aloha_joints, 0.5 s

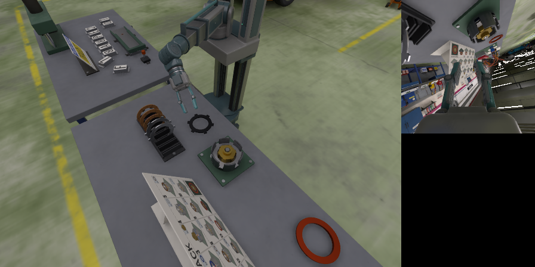R joints -33 97 80 80 44 -60 -32, 604 519 195, 16 81 -56, -85 40 34, 33. Torso joints 599. Base. Camera 862 976 735, -33 -49 -81, -82 58 -2
[-0.574, 1.689, 0.080, 0.080, 0.760, -1.041, -0.550, 0.34, 0.599, 0.000, 0.000, 0.000]

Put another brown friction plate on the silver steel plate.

[-0.272, 1.616, 0.071, 0.071, 1.227, -1.310, -0.726, 0.34, 0.599, 0.000, 0.000, 0.000]
